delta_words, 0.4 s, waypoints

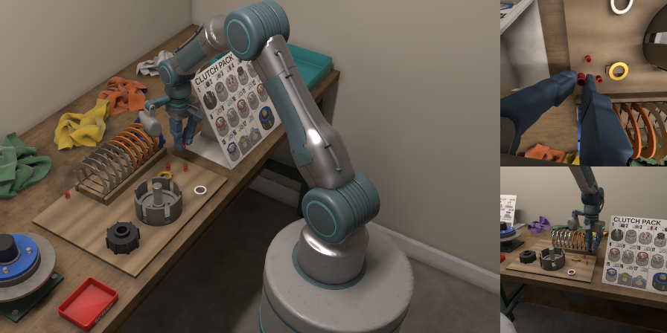R -156 1014 1271, 0 100 0, -76 0 -65, 12. Base. Camera 1108, 3 65 76, 100 -5 0

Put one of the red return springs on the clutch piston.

R left 33 up 30 near 90 cw 27 close 3 B500500500
